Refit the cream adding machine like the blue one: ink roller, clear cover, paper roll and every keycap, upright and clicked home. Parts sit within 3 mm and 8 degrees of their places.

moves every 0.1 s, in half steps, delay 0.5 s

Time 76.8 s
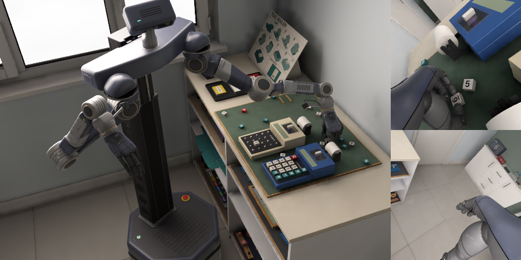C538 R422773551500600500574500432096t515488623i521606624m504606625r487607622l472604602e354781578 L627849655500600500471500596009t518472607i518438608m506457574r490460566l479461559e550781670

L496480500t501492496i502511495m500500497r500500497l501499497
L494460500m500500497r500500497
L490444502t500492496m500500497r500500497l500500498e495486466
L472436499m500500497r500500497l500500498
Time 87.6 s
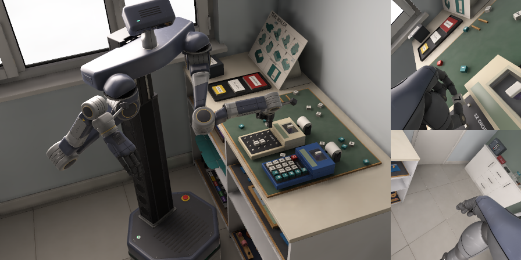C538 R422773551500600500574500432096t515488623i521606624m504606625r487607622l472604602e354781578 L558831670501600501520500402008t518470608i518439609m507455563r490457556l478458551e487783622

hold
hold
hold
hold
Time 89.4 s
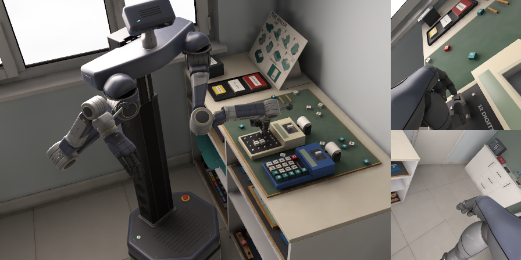C538 R422773551500600500574500432096t515488623i521606624m504606625r487607622l472604602e354781578 L553838668500600500532500405008t518470608i518439609m507455563r490457556l478458551e485784623

hold
hold
Lt500493496i501508496
L500498502t500498499i500503499
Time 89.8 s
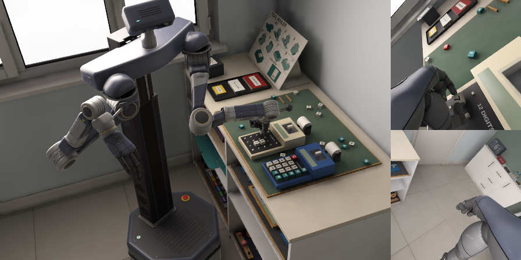C538 R422773551500600500574500432096t515488623i521606624m504606625r487607622l472604602e354781578 L553840667501600500532500405008t518470607i518439609m507455563r490457556l478458551e485785623

L500494502t500501500i500499500
L500488504t500503500i500498500
L500486508t500504500i500496500
L503484516500498500500t499508500i499490500m500501503r500501502l500501502
L509476534500496500500t499505499i499491499m500502507r500501504l500501503
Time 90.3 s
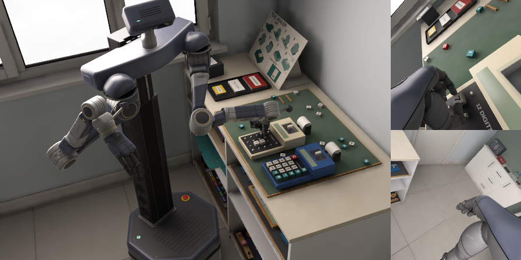C538 R422773551500600500574500432096t515488623i521606624m504606625r487607622l472604602e354781578 L553841668500600500532500405008t517470607i518439609m507455563r490457556l478458551e485785623

L516468555500494500500i499494499m500501508r500503505l501502506e544490498
L523474579498492500500m500501507r500501506l500500504e558492501
L528484593500490500500m500500505r500500504l500500502e573500511
L528492601500490500500i500501500r500499503l500500502
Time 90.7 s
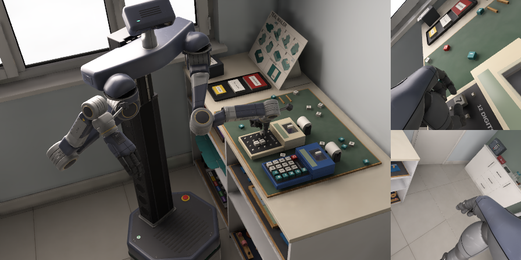C538 R422773551500600500574500432096t515488623i521606624m504606625r487607622l472604602e354781578 L553839668500600500532500405012t517473607i518437609m507455563r490457556l478458551e486785623

L528498603500490500500r500500502
L528500603500490500500r500500502
L530500601502490498500l500500502e584502540
L528500601502488498500r500500501e584496546
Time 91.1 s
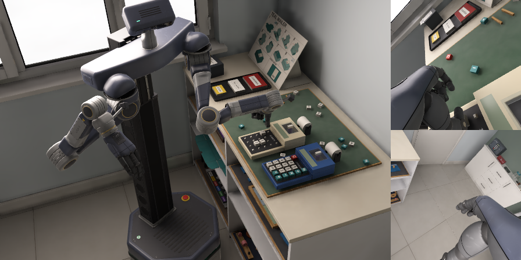C538 R422773551500600500574500432096t515488623i521606624m504606625r487607622l472604602e354781578 L557833679500600500536500407020t516478607i517428608m507457571r490460561l478460556e494783623

L528500601500488500500m500500501e582496554
L530506603500490500500l501501501e579498563
L530514603500490498500e573500569
L528528601500490498500e563504577
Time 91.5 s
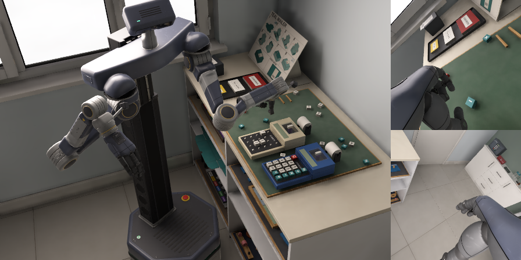C538 R422773551500600500574500432096t515488623i521606624m504606625r487607622l472604602e354781578 L562832698500600500543500410020t516478606i517429608m507457574r490459564l478460557e512785629

L526542595502490500500e554508582
L524548583502492500500
L519546565500494498500
L510532540500496498500
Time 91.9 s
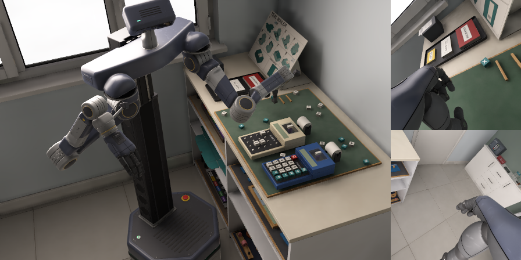C538 R422773551500600500574500432096t515488623i521606624m504606625r487607622l472604602e354781578 L569833723499600500551500414019t516478606i517429608m507457574r490459566l478460559e531784641

L503516520
L500504508
hold
hold
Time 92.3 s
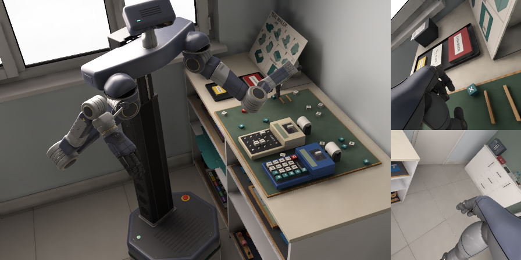C538 R422773551500600500574500432096t515488623i521606624m504606625r487607622l472604602e354781578 L576841743499600500557500418019t516478606i517429608m507457574r490460566l479461560e543785658

hold
hold
L498500500500498500500
hold
